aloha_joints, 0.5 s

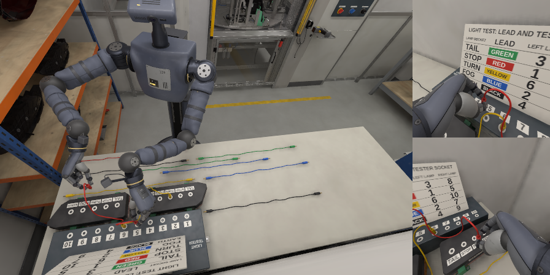R joints 79 39 -85 99 40 -58 107, 657 -92 185, 24 51 -82, 92 -40 2, 0, tips 14 36 125, 15 60 126, 7 44 64, -10 43 56, -22 42 51. L joints 48 -1 -24 76 -24 -92 98, 724 152 167, 53 -15 -83, -31 -95 -3, 0, tips 15 -37 124, 16 -59 126, 7 -45 63, -10 -43 56, -22 -42 51. Torso joints 740. Base. Camera 829 400 908, -60 -11 -79, -26 96 6
[0.831, -0.019, -0.426, 1.326, -0.413, -1.602, 1.714, 0.00, 0.015, -0.037, 0.124, 0.016, -0.059, 0.126, 0.007, -0.045, 0.063, -0.010, -0.043, 0.056, -0.022, -0.042, 0.051, 1.379, 0.684, -1.481, 1.726, 0.704, -1.011, 1.868, 0.00, 0.014, 0.036, 0.125, 0.015, 0.060, 0.126, 0.007, 0.044, 0.064, -0.010, 0.043, 0.056, -0.022, 0.042, 0.051, 0.740, 0.000, 0.000, 0.000]

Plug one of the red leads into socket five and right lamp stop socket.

[0.799, 0.015, -0.509, 1.299, -0.380, -1.554, 1.900, 0.00, 0.016, -0.045, 0.122, 0.017, -0.050, 0.124, 0.006, -0.045, 0.063, -0.011, -0.042, 0.056, -0.021, -0.041, 0.052, 1.356, 0.667, -1.469, 1.685, 0.698, -0.975, 1.899, 0.00, 0.015, 0.045, 0.122, 0.018, 0.050, 0.123, 0.007, 0.044, 0.064, -0.010, 0.043, 0.056, -0.021, 0.041, 0.052, 0.741, 0.000, 0.000, 0.000]
